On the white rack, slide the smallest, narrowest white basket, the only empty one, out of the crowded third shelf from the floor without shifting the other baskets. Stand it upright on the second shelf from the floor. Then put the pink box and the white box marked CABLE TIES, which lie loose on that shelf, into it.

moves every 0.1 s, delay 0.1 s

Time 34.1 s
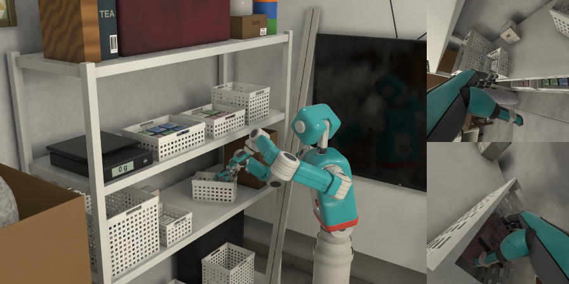C518 R511717756497600505402496521064t510492581i514568583m502564583r492564580l483562571e574709766 L526676698500600500599500514064t510508581i514431582m503430583r492430580l481431568e566652653

hold
R501499500
R501498500
R501494500t501501500
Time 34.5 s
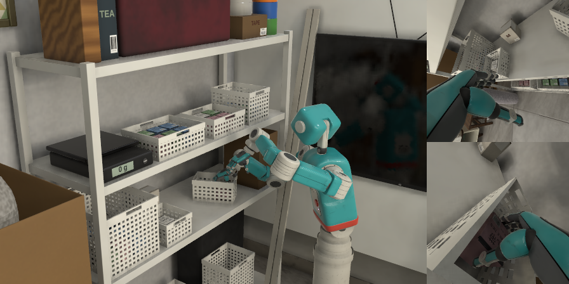C518 R511717756497600505402496521064t510492581i514569582m502567583r492566580l482565570e574709766 L526676698500600500599500514064t510508581i514431582m503430583r492430580l481431568e566652653

R502487499
R501482499500500501500
R500479500t500499500
R495482501501500503500t499499500m500503500r500504500l499504498
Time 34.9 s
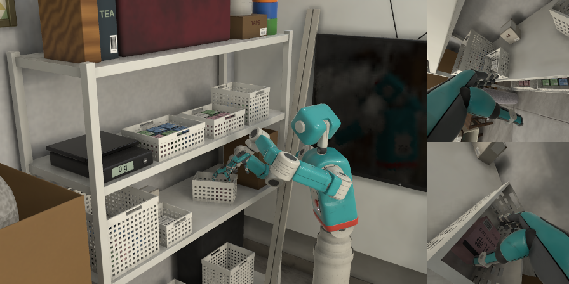C518 R511710756496600505402495521064t511493581i514569582m502567583r492566580l482565570e571706766 L526676698500600500599500514064t510508581i514431582m503430583r492430580l481431568e566652653

R487488503502499505500
R477492506504499508500
R469493510506499511500
R467492515508501511500
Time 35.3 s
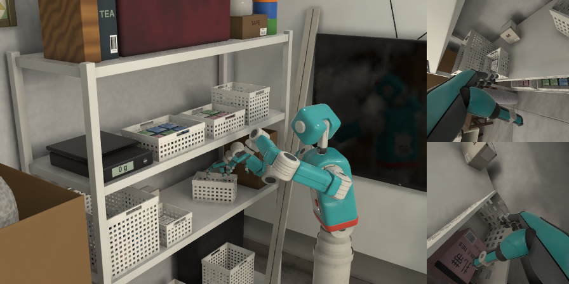C518 R501706759485598510403484520064t510492581i514569582m502569583r492570580l481569568e567703765 L526676698500600500599500514064t510508581i514431582m503430583r492430580l481431568e566652653

R470489518510504509500
R474485521511506507500
R476483524511507505500
R480485525510508503500
